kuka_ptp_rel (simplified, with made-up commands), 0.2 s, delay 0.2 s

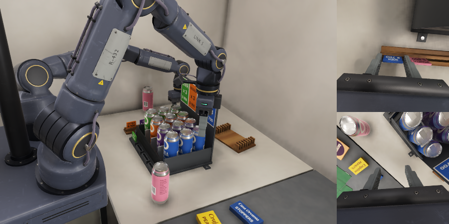R joints -21 27 -23 100 -12 55 -126, 462 -220 1040, 0 0 -100, 73 69 0, 55. L joints 9 79 29 38 -46 71 -85, 673 166 863, -1 -10 -99, -99 16 0, 50. Torso joints 591. Base. Camera -62 -770 1467, 52 73 -45, 83 -56 4

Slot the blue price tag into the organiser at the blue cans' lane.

L: PTP_REL {A1 -0.05, A2 0.08, A3 0.00, A4 -0.21, A5 0.02, A6 0.12, A7 -0.07}
L: GRIP(9.7)
